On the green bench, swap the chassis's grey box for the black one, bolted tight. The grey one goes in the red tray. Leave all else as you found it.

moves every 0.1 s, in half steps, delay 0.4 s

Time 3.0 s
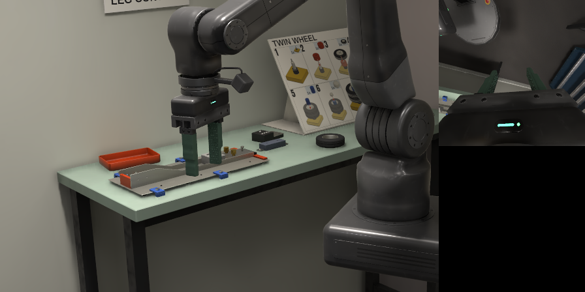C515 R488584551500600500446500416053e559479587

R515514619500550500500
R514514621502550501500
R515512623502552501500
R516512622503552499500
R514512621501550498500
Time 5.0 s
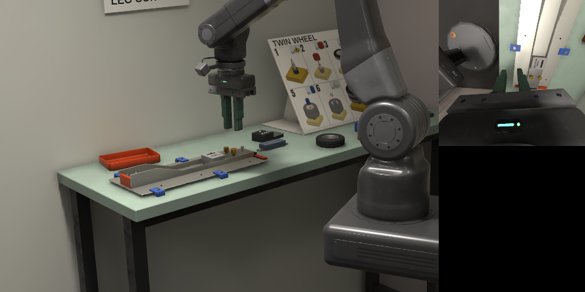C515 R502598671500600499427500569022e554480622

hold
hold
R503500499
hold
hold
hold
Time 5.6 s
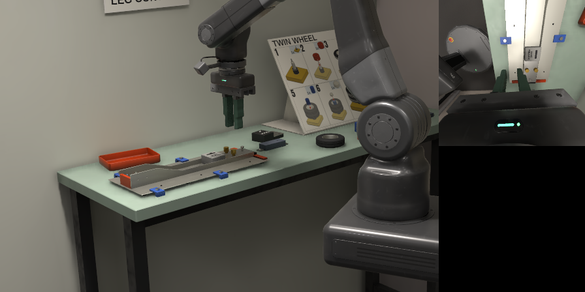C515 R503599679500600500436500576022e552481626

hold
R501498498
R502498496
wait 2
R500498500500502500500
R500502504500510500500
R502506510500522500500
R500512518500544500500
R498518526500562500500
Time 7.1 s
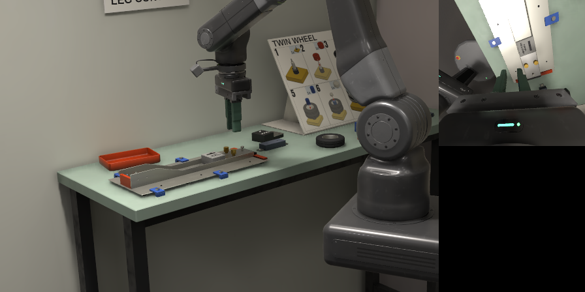C515 R503601683500600500462500593022e549482630

R499520520500552500500
R501518512500530500500
R501514503
R503508499
hold
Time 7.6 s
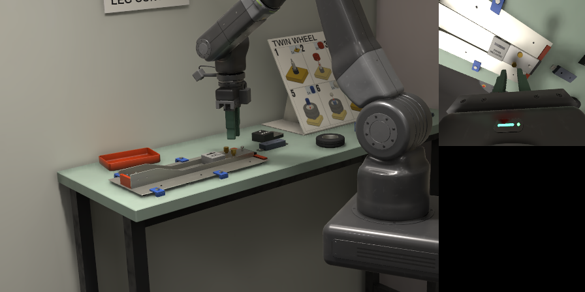C515 R503608692500600500533500594022e543487638

R501498498
hold
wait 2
R501508498500500500497
R500518500
R500526500
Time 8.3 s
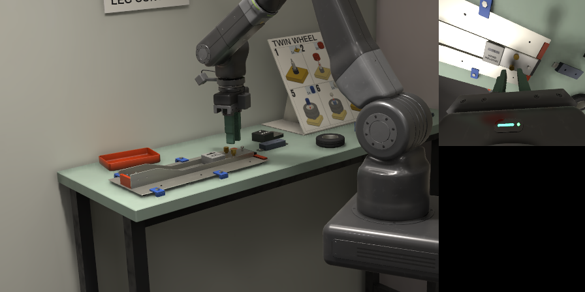C515 R502612694500600500545500589022e541489640

R501528498
R501522498
R501512498
R503506499
R504504497
hold
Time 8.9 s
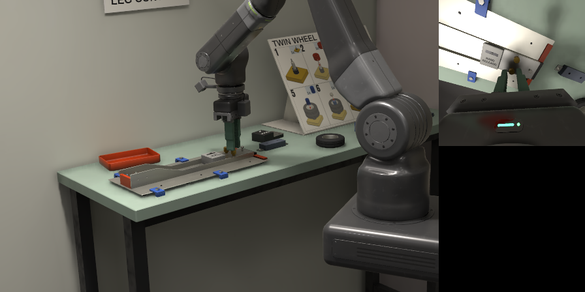C515 R502616694500600500545500589019e539491642

hold
R501498498500500500481
hold
hold
hold
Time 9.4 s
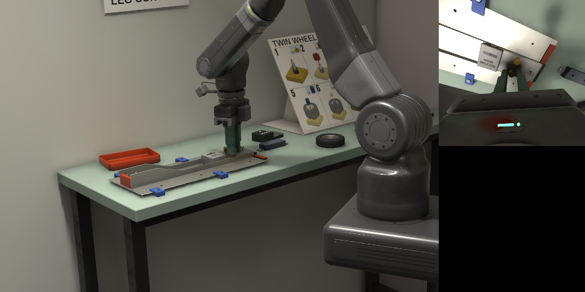C515 R502619694500600500545500589019e538492643

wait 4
R501500498502454501500
R501500498502408501500
R501498498500390500500
R501500498500390500500
R501498498500390500500
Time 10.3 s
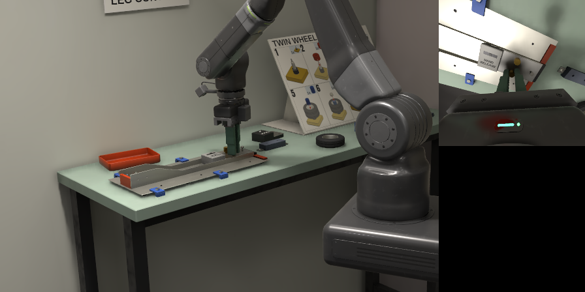C515 R502619694500600500545500589011e537492643

R501498498500388500500
R501498498500388500500
R501500498500390500500
R501498498500390500500
R501498498500390500500
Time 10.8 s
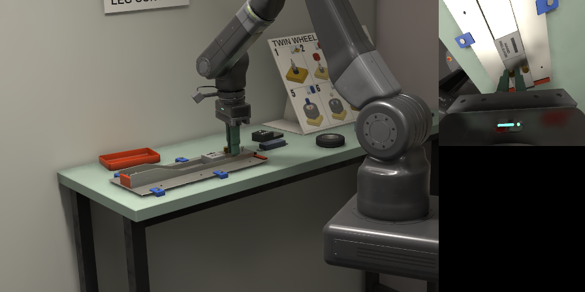C515 R502619694500600500453500588011e537492643

R502498496500390500500
R502498496500388500500
R502498496500388500500
R502498496500390500500
R504498497500390500500
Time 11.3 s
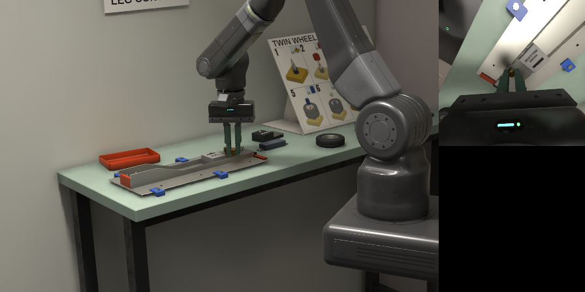C515 R502619694500600500400500504011e538492643

R504498497500390500500
R504498497500390500500
R504498497500388500500
R503498499500388500500
R503498499501390498500
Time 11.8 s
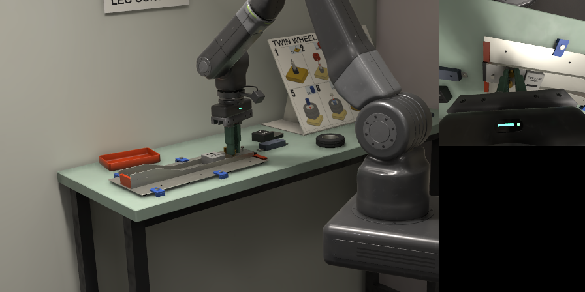C515 R502619694500600500447500415011e538491643

R503498499501390498500
R503498499500390500500
R503498499500388500500
R503498499501388498500
R503498499500390500500
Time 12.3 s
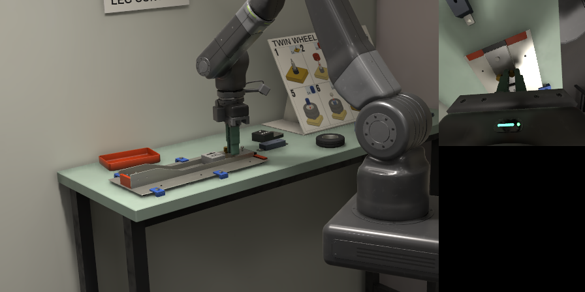C515 R502619694500600500546500411011e538491643

R503498499500394500500
R503498499500408500500
R503498499500430500510
R503498499500458500508
R503498499500482500500
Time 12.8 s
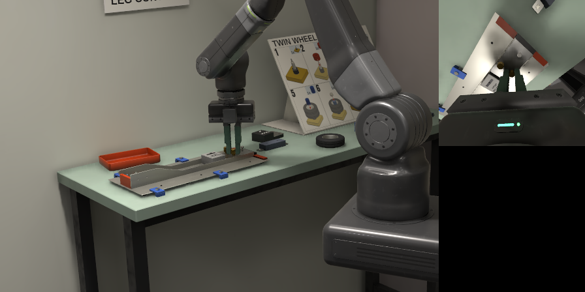C515 R502619694500600500600500496011e538492643

R500500500502494501500
hold
hold
hold
hold
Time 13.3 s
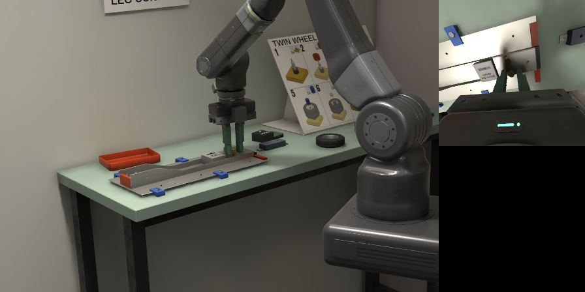C515 R503619694500600500587500549021e538491643

hold
R501498498500546500500
R501498498500594500500
R502498496500610500500
R504498497500610500500
R503498499500610500500
R501498498500610500500
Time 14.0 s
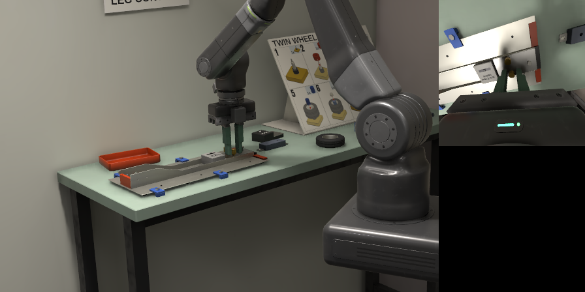C515 R502619694500600500593500537019e538492643

R501498498500610500500
R501498498500612500500
R501498498500612500500
R501500498500610500500
R501500498500610500500
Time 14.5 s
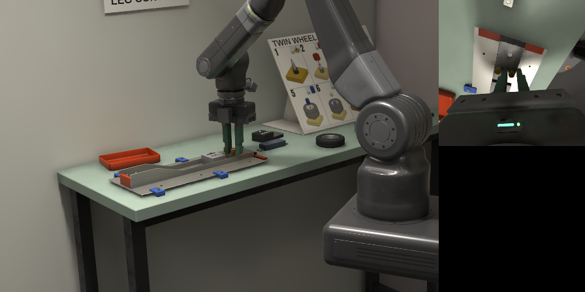C515 R502619694500600500579500439019e538492643

R503498499500610500500
R503498499500610500500
R501498498500612500500
R501498498500612500500
R501498498500610500500
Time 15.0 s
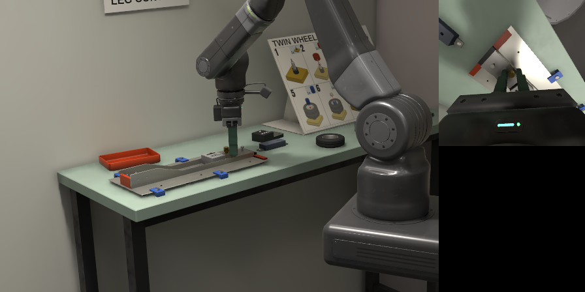C515 R502619694500600500487500401019e537492643

R501498498502610501500
R501498498502610501500
R501498498500610500500
R503500499500610500500
R503500499500612500500
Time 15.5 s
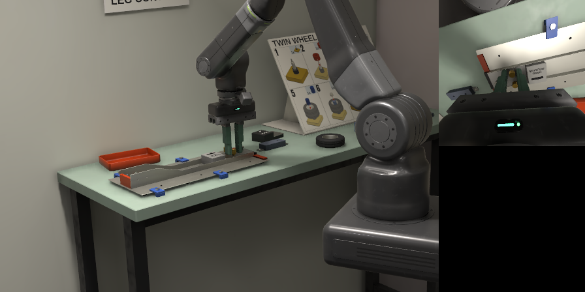C515 R502619694500600500412500452019e538492643

R502498496500612500500
R501498498500610500500
R501498498500610500500
R501498498502610501500
R501498498502608501500
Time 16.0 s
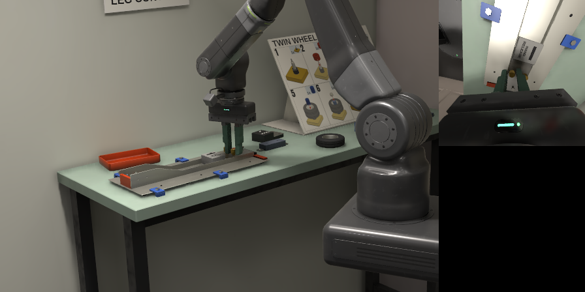C515 R502619694500600500420500561019e538492643

R501498498500592500500
R503500499500570500481
R503500499500542500500
R501498498500518500500
R501498498
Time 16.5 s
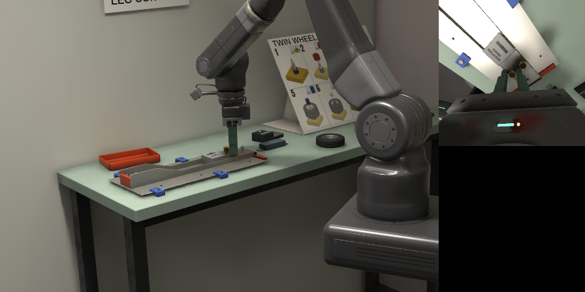C515 R502619694500600500511500599019e538491643

hold
hold
hold
hold
R501498498502454501500
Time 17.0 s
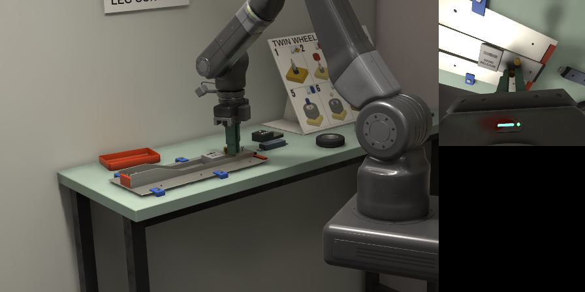C515 R502619694500600500546500589012e537492643

R501498498502408501500
R501498498500392500500
R501498498500390500500
R501498498500388500500
R501498498500388500500
R501498498500390500500
R501498498500390500500
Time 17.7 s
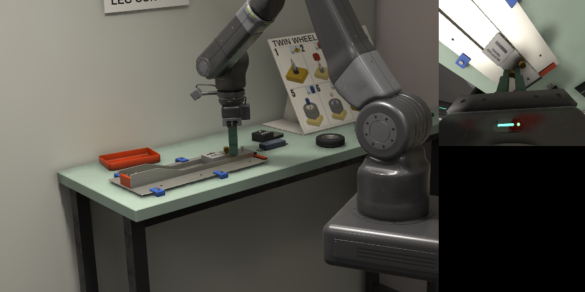C515 R502619694500600500503500600011e537492643

R502498496500390500500
R502498496500390500500
R502498496500390500500
R502498496500388500500
R502498496500388500500
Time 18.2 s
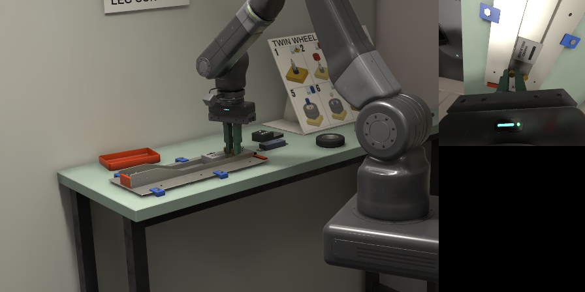C515 R502619694500600500410500544011e538491643

R502498496498390499500
R502498496498390499500
R504498497500390500500
R504498497500390500500
R504498497500388500500
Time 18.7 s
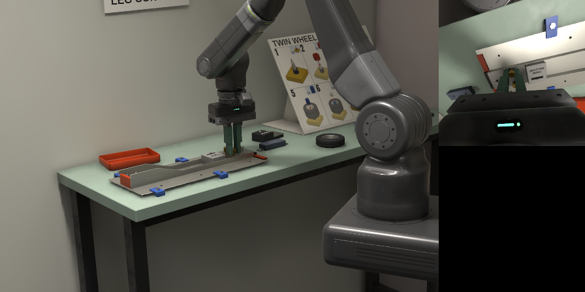C515 R502619694500600500412500453011e538491643

R504498497500388500500
R504498497500390500500
R504498497500390500500
R503498499501390498500
R503498499501390498500
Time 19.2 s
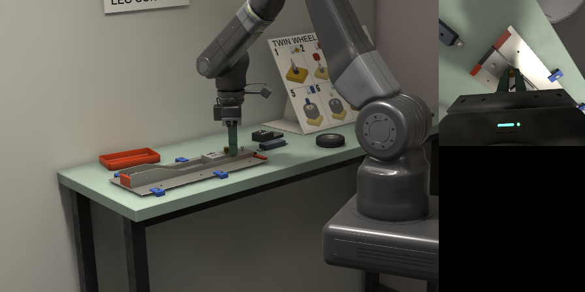C515 R502619694500600500507500400011e538491643

R503498499500390500500
R503498499500388500500
R503498499500392500500
R503498499500408500500
R503498499500430500510
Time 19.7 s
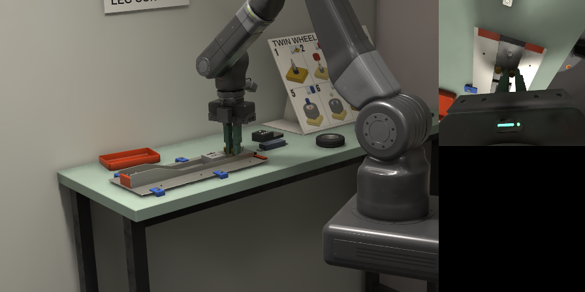C515 R502619694500600500589500455011e538491643

R503498499500458500508
R501498498500482500500
hold
hold
hold
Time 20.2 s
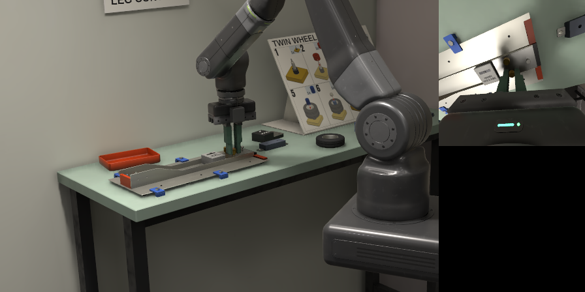C515 R502619694500600500591500542011e538491643

hold
hold
R503498499500546500500
R503498499500592500500
R501498498502608501500
R501498498502610501500
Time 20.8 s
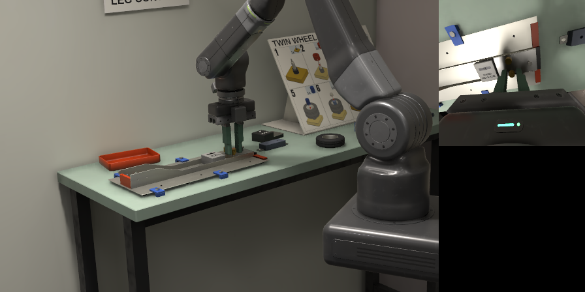C515 R502619694500600500587500549019e538492643

R502498496500610500500
R503500499498612499500
R501500498500612500500
R501498498500610500500
R501498498500610500500
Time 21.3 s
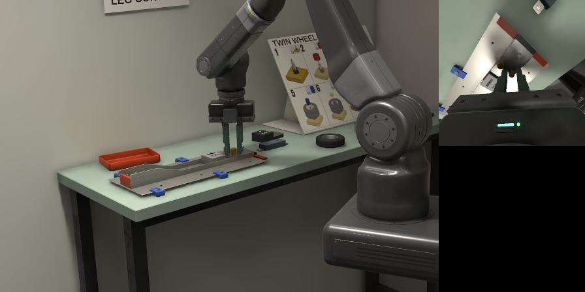C515 R502619694500600500597500476019e538491643

R503498499500610500500
R501498498500610500500
R501498498500612500500
R501500498500612500500
R501500498500610500500
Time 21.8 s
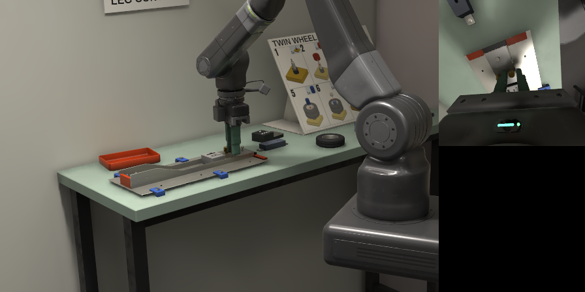C515 R502619694500600500528500404019e538491643

R501498498500610500500
R501498498500610500500
R501498498500610500500
R504498497500610500500
R504498497500612500500
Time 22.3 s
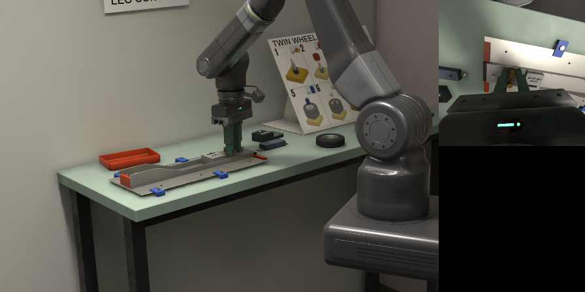C515 R502619694500600500431500427019e538491643

R501498498500612500500
R500498500502610501500
R501500498502610501500
R502498496500610500500
R501498498500610500500
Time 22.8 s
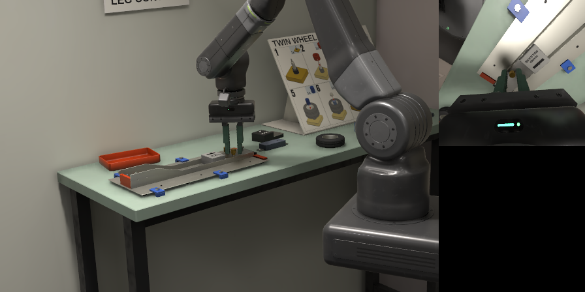C515 R502619694500600500403500523019e538491643

R503498499500612500500
R503500499500608500500
R501498498502590501500
R501498498502570501481
R501498498500542500500
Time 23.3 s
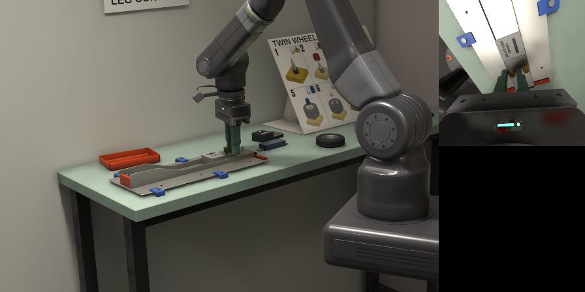C515 R502619694500600500471500596019e538491643

R503500499500518500500
hold
hold
R501498498500500500500
hold
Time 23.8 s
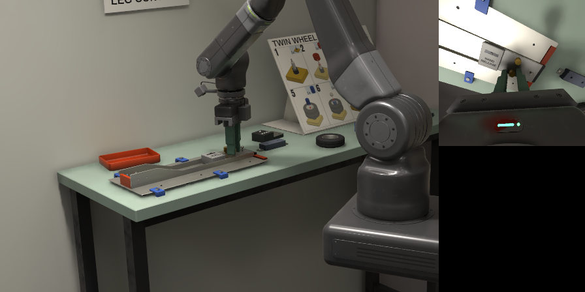C515 R502619694500600500543500590016e538491643

hold
R501498498500454500500
R501498498500408500500
R501498498500390500500
R501498498500390500500
R501498498500390500500
R502498496500390500500
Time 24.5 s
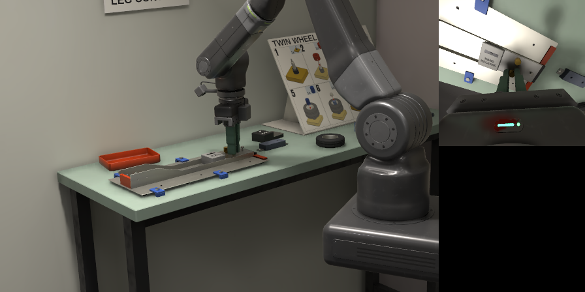C515 R502619694500600500533500594011e538491643

R502498496500388500500
R502498496500388500500
R502498496500390500500
R502498496500390500500
R502498496500390500500
